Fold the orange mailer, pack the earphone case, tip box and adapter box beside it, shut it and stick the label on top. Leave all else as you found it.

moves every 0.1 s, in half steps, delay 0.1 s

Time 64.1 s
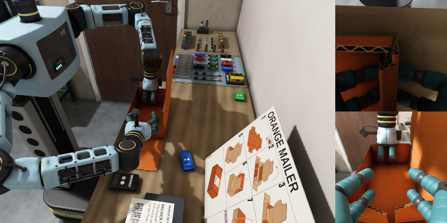C541 R478632398511526596599500489049t518467631i519533631m481533631r481467631e400602321 L479654450495600495511506599012t519511606i519484606m481483607r481511605e461579524

Lt500496497i500510493m500508495r500492495
Li500510493
Lt500495497i500511493r500492495
hold
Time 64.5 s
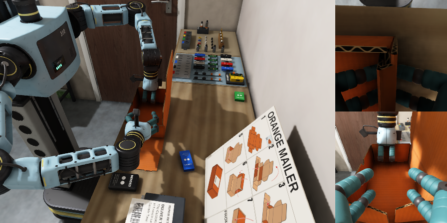C541 R478632398511526596599500489049t518467631i519533631m481533631r481467631e400602321 L479654450495600495511506599010t519511605i519485606m481484607r481511604e461579524

Li500510493
Rr500500501 Lr500492495
Lt500497498i500509494m500506496r500493496
L498502500511502498500t500499499i500506495m500503498r500496498
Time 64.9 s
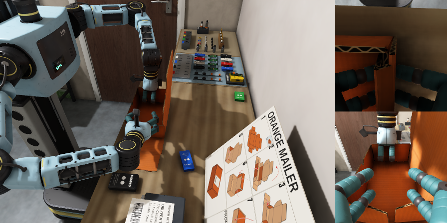C541 R478632398511526596599500489049t518467631i519533631m481533631r481467631e400602321 L479654450495600495511506599009t519510605i519485606m481484607r481510604e461579524

L500508502521502496500i500504497m500501499r500497499
Rr500501500 L500518502523502496500t500500501i500503497m500499500r500498500
Rm500501501 L500528502i500502498m500498500r500499500e511500465
L500532500t500501501i500502499m500498501e507504477
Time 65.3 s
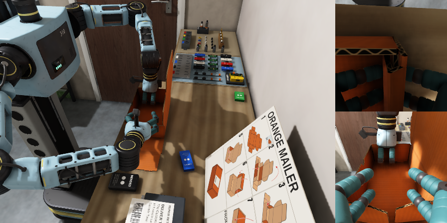C541 R478632398511526596599500489049t518467631i519533631m481533631r481467632e401602321 L479655451497600505511496599009t519511606i519486604m481483607r481511604e462579519

R500504502 L498532500i500500501m500500499r500500501e502512488
L498532500t500498500i500502502m500502498r500497501e502516492
Rm500499500r500500499 L498532502m500502499
R502502500m500498499 L502502500500500500500i500501501
